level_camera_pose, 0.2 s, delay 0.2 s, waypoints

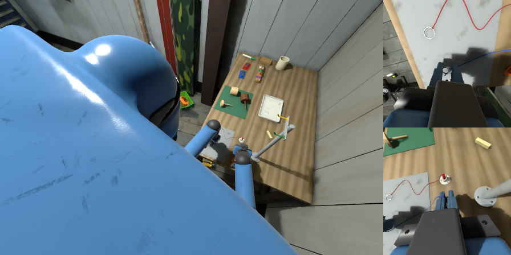R 316 856 349, 30 71 64, 91 0 -42, 9. L 128 883 397, 6 100 6, 73 0 -69, 24. Base. Camera 919, 0 87 50, 100 0 0
R579714337530571564591500458009 L532721349506600506573500431024 B500500500

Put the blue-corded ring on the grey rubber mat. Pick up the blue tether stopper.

R579715337530570565591500457000 L532725349506600506573500431043
